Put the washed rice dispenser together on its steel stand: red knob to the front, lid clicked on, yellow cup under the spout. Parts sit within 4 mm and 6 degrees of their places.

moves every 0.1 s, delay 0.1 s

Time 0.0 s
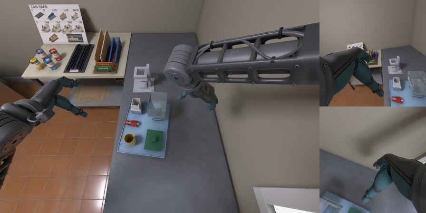C560 R533607321488598516598514488096t515488623i521606624m504606625r487607622e572515264 L432592312530588536534526409096t515512623i521394624m504394625r487393622e373614225 E501560

hold
B503500500
B511500500
B523500500
B535501500
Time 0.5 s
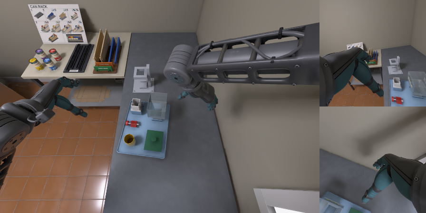C560 R534611325488598515598514488096t515488623i521606624m504606625r487607622e574519268 L433596317530588536534525409096t515512623i521394624m504394625r487393622e374618229 E501560

B545501500
B553501501
B560501501
B565501501
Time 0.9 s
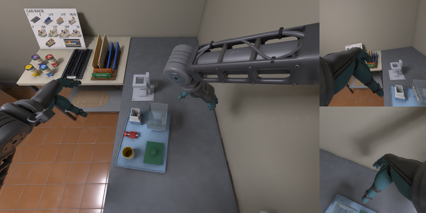C560 R535610323488598516598514488096t515488623i521606624m504606625r487607622e574518262 L434594314530588536534526409096t515512623i521394624m504394625r487393622e375617224 E501560

B569501500
B570501500
B568501500
B564501501
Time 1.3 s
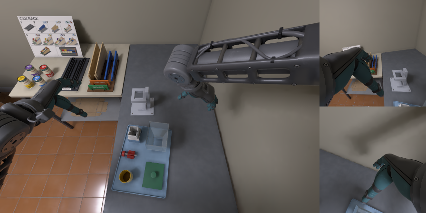C560 R535607323488598516598514488096t515488623i521606624m504606625r487607622e575515262 L434591314530588536534526410096t515512623i521394624m504394625r487393622e375614223 E501560

B559501501
B553501501
B544501500
B534500500
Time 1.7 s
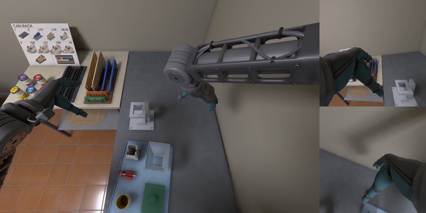C559 R535608321489598516598514487096t515488623i521606624m504606625r487607622e575516261 L434593313530588536533526409096t515512623i521394624m504394625r487393622e375615224 E501560

B523500500
B511500500
hold
hold
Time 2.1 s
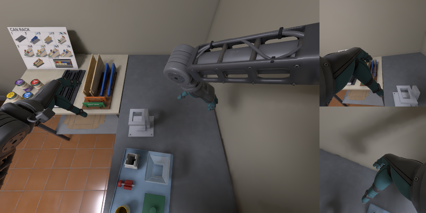C560 R536608316488598516598514487096t515488623i521606624m504606625r487607622e575516258 L435593308530588536533526409096t515512623i521394624m504394625r487393622e375615221 E501560

hold
hold
hold
hold
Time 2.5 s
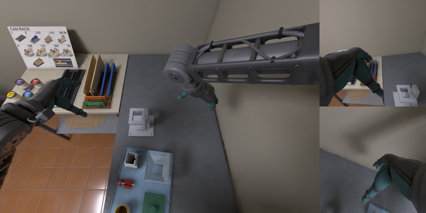C560 R535606320488598516598514488096t515488623i521606624m504606625r487607622e575514263 L434591312530588536534526409096t515512623i521394624m504394625r487393622e375613225 E501560

E504501
E523504
E552508
E576512
E581513
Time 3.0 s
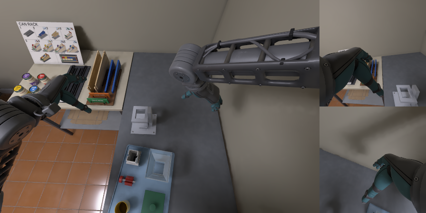C560 R539606319489598516598514484096t515488623i521606624m504606625r487607622e576514260 L438591315531588535530526408096t515512623i521394624m504394625r487393622e375613230 E505561

E562510
hold
hold
hold
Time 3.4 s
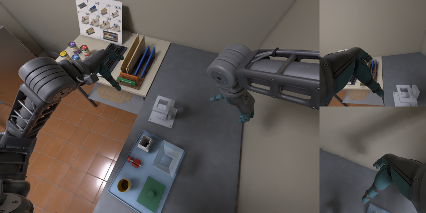C562 R563606306494598519588514455096t515488623i521606624m504606625r487607622e581514239 L466591332540588524501526403096t515512623i521394624m504394625r487393622e380613271 E521563

hold
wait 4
Li501500500r500513502
Li502500500m501500500r501546492
Lm502500500r502561468
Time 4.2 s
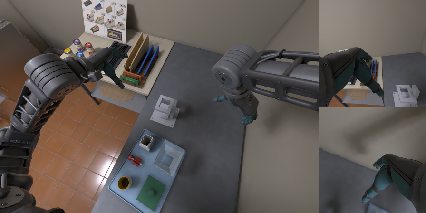C563 R565609300495598519587514452096t515488623i521606624m504606625r487607622e581517233 L468594330541588523498526403096t515512623i521394624m504394625r487396622e381616270 E522563

Li502500500r502551450
Lr502523457
hold
Lr500501492
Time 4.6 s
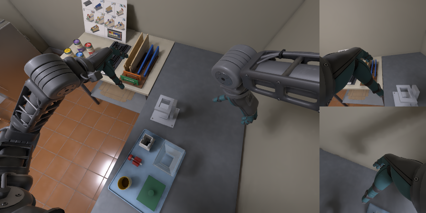C563 R565609300495598519587514452096t515488623i521606624m504606625r487607622e581517233 L468594330541588523498526403096t515512623i524395624m506394625r490460577e381616270 E522563

Lr500500494
L500501500
L502506498499503501500r500499497
L505513496497506501500
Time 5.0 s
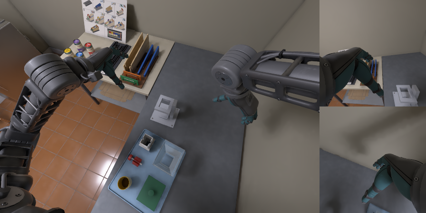C563 R565609300495598519587514452096t515488623i521606624m504606625r487607622e581517233 L468594330541588522498526403096t515512623i524395624m506394625r490460567e381616270 E522563

L507521493495509501500e494502490
L509528489493513502500e491501487
L510535485492516501500e490501484
L512540482491518500500e489503480
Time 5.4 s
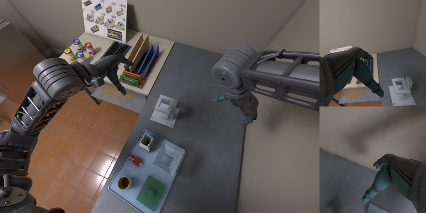C563 R565606304495598519587514452096t515488623i521606624m504606625r487607622e581514236 L471599330541590511485519403096t515512623i524395624m506394625r490460566e379614271 E522563

L511542477490519498500e488502478
L510542474489519495500e486499476
L508542471488518493500e485498474
L507539470489516491500e485496473
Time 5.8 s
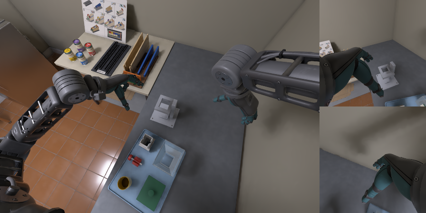C563 R565606304495598519587514452096t515488623i521606624m504606625r487607622e581514236 L477618319544588484457505410096t515512623i524395624m506394625r490460566e373614259 E522563

L504537471489513489500e485494473
L501534472490510487500e485492474
L498530475491506487500e485490475
L496527479492502487500e486488477
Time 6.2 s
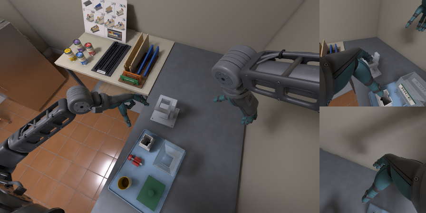C563 R565606304495598519587514452096t515488623i521606624m504606625r487607622e581514236 L478631307551578465443501418096t515512623i524395624m506394625r490460566e368612251 E522563

L493525484493499489500e488487480
L491523487494497490500e490487482
L490521491495496492500e491488485
L490519493496495494500e492489488
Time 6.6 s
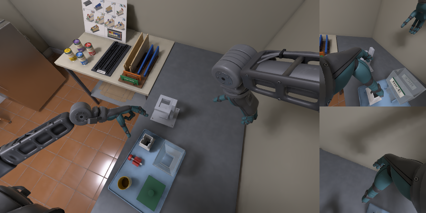C563 R565609300495598519587514452096t515488623i521606624m504606625r487607622e581517233 L475644296563565458443502418096t515512623i524395624m506394625r490460566e362610238 E522563

L490516495497494496500e494490490
L492512496497495498500e495492492
L494509498498497499500e497495496
L497505500499498499500e498497498
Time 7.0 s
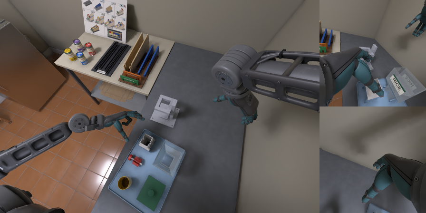C563 R565609300495598519587514452096t515488623i521606624m504606625r487607622e581517233 L472651294571558460450501414096t515512623i524395624m506394625r490460566e359606233 E522563

hold
L500500500
hold
hold
L501512499t500492501i500508501m500508500
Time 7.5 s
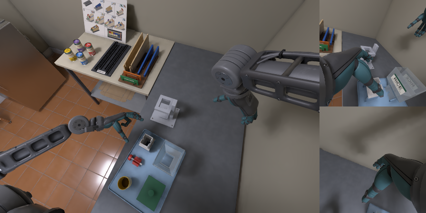C563 R565609300495598519587514452096t515488623i521606624m504606625r487607622e581517233 L471652294572557460451501413096t515512623i524395624m506394625r490460566e359605233 E522563

L502525498t500488501m500512500
L503536498t500492501i500507501
L504540497t500495500i500504500
L509538495t500493501i500505500m500502500r500500499
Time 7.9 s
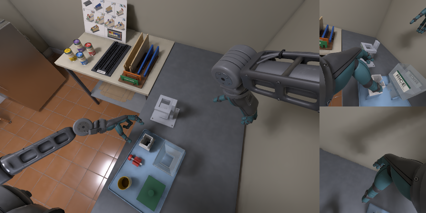C563 R565609300495598519587514452096t515488623i521606624m504606625r487607622e581517233 L471661293572557460451501413084t515502624i524403625m506404625r490460566e362610232 E522563

L514531492t500499500i500502500r501500500
L518524490
L519519489
L518514490
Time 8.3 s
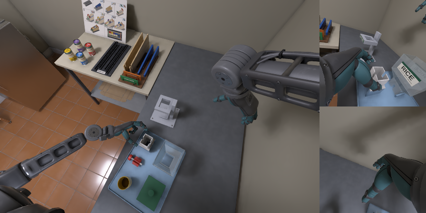C563 R565609300495598519587513452096t515488623i521606624m504606625r487607622e581517233 L477674290572557460451501413079t515500625i524406626m506406625r490460566e368620230 E522563

L514511492r499500500
L507506496
hold
hold
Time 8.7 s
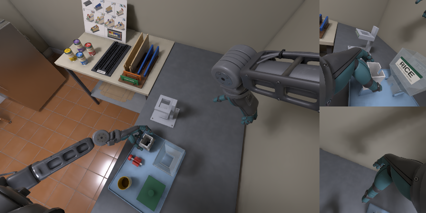C563 R565606304495598519587513452096t515488623i521606624m504606625r487607622e581514236 L483676291572557460451501413080t515501624i524405626m506406625r490460566e372621234 E522563

hold
hold
Lt500488500i500511500m500512500
L500500500
Lt500489500i500510500m500512500
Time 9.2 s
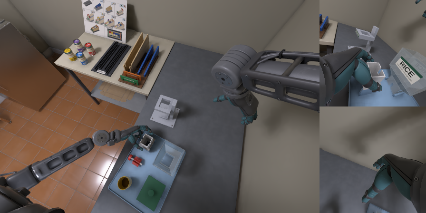C563 R565609300495598519587514452096t515488623i521606624m504606625r487607622e581517233 L482679287572557461452501413076t515499624i524408626m506408625r490460566e371623230 E522563

Lt500490500i500511500m500512500
Lt500490500i500511500m500511500
Lt500501500i500499500m501500500
Lt501489499i499501499m500503498r500500499
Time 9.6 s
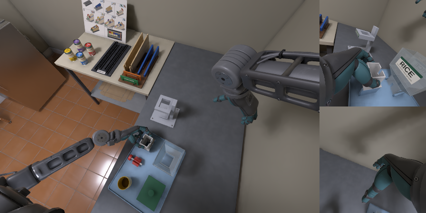C563 R565609300495598519587514452096t515488623i521606624m504606625r487607622e581517233 L482679287572557461452501413052t515489625i524421626m506421626r490460566e371623230 E522563

Lt501477497i499506499m500508497r500500497
Lt502471494i499513498m499514496
Lr500500497
Lt502471494i499516498m500518496r500500497
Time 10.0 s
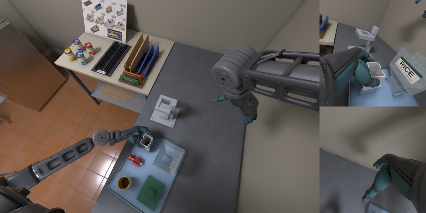C563 R565609300495598519587514452096t515488623i521606624m504606625r487607622e581517233 L482679287572557461451501413050t515486624i524420625m506420625r490460563e371623230 E522563

hold
L500493500r500500497
L500481500t502471493r500499497
L500469502
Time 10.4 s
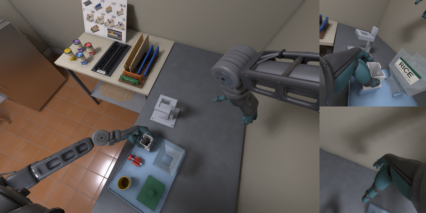C563 R565609300495598519587514452096t515488623i521606624m504606625r487607622e581517233 L483677287572557460451501413050t515486625i524421626m507421626r490460560e371623230 E522563

L501459505500499501500t502470493r500499497
L506455513
L512457524500498500500
L517459533500497499500r500499499
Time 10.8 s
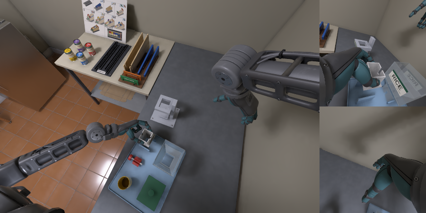C563 R565609300495598519587514452096t515488623i521606624m504606625r487607622e581517233 L484661290572558461452500412050t515486624i524421626m507421626r490459557e366616235 E522563

L519460535500497499500
L519462536500497500500
L519464538500497500500
L521468541500497500500
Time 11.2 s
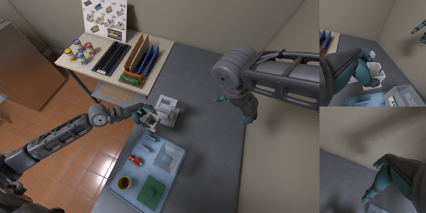C563 R565609300495598519587513452096t515488623i521606624m504606625r487607622e581517233 L492644305573558464456500410050t515486624i524421626m507421626r490458556e371620246 E522563

L522474543500496500500
L523485545500496500500
L524498546500496500500
L522509541500497500500
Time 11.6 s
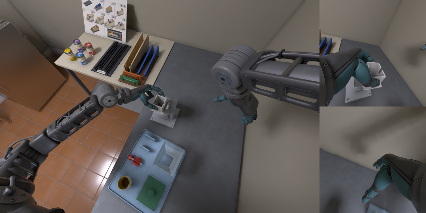C563 R565606304495598519587513452096t515488623i521606624m504606625r487607622e581514236 L502633327575558467460500408050t515486624i524421626m507421626r490458556e384623264 E522563

L516515530500497500500
L509514518
hold
L501501502
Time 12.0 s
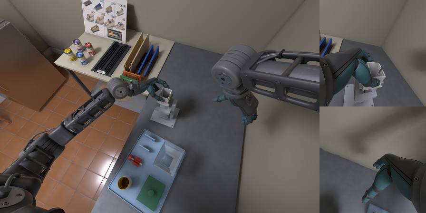C563 R565606304495598519587513452096t515488623i521606624m504606625r487607622e581514236 L508638338576557470463500407050t515486624i524421626m507421626r490458556e395627271 E522563

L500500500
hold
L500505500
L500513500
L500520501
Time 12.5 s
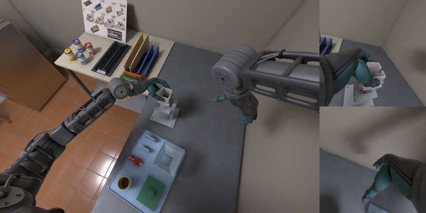C563 R565609300495598519587514452096t515488623i521606624m504606625r487607622e581517233 L507641335576558470464500407050t515486624i524421626m507421626r490458556e395630267 E522563

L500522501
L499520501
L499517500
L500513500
